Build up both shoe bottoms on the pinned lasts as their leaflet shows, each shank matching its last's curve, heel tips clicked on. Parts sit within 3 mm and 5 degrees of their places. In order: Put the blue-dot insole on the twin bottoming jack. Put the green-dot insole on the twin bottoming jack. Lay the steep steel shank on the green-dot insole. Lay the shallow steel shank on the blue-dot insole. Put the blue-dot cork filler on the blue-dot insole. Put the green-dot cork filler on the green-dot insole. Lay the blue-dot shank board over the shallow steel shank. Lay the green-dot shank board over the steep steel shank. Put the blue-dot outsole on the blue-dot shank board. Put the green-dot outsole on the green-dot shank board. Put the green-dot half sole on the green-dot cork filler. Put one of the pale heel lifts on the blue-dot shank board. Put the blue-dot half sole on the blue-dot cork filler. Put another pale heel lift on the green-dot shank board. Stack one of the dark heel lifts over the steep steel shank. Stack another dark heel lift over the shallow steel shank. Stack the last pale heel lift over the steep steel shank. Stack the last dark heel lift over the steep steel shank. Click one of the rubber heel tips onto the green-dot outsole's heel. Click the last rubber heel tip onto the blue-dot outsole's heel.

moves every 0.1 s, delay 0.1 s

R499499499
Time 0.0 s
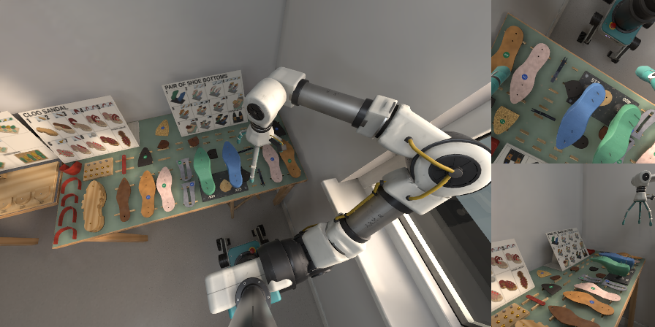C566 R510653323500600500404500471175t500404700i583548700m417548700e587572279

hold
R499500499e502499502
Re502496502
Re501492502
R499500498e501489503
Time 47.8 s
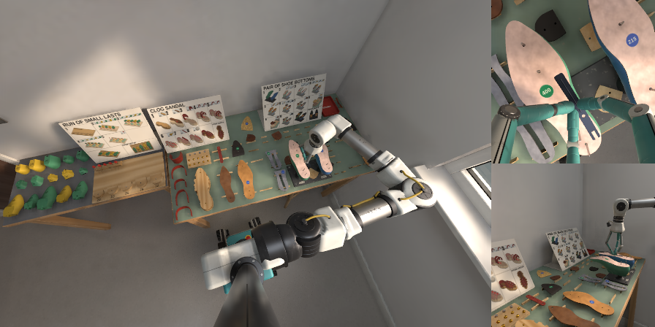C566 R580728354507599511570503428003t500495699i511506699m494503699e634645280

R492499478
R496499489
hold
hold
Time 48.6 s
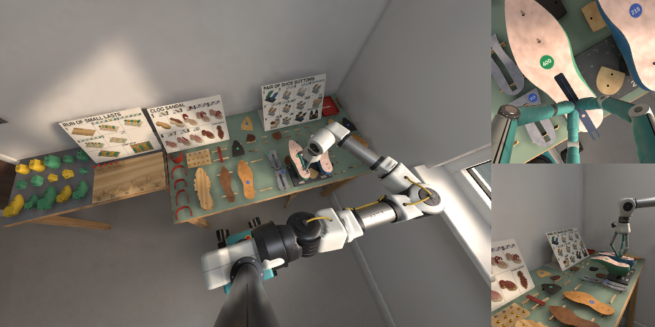C566 R578729348507599510570503428003t500495699i511506699m494503699e635645278

R498510499
R499513499
R499515499
R499517498
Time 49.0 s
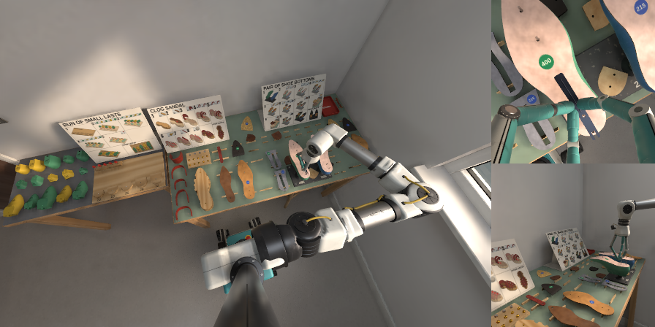C566 R578733348507599510570503428003t500495699i511506699m494503699e635645279

R499516499
R499511499
hold
hold
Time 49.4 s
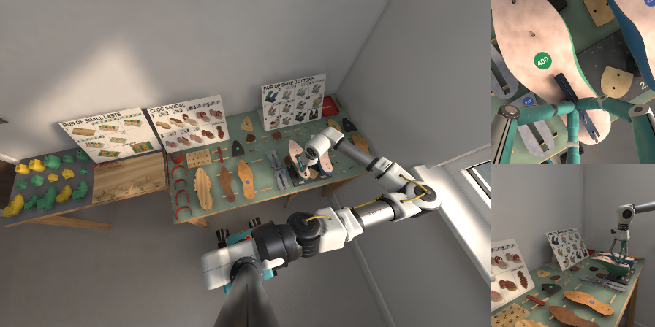C566 R578738348507599510570503428003t500495699i511506699m494503699e635646280

hold
Rt500503499
Rt500500499i496497499m502499499
Rt500495500i499499500m497502500
Rt500491500i502501500m494504500
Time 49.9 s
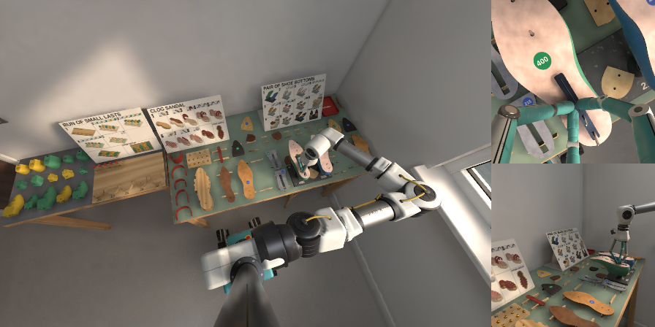C566 R578738348507599510570503428004t500494699i510506700m494503699e635646280

Rt500492501m493505501
hold
R499496498m499501500
R499484499
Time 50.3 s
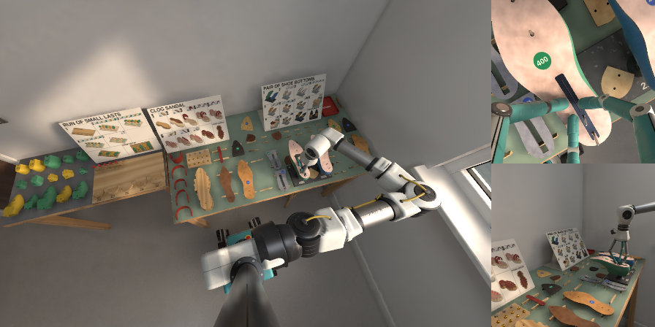C566 R578738348507599510570503428016t500486699i512507699m487508700e635646280

R499470499t500497500i502501500m498501500
R500463500t500492500i507504500m493504500
R503465502500499500500t500487500i512507500m488506500
R514477511500497499500m491505500
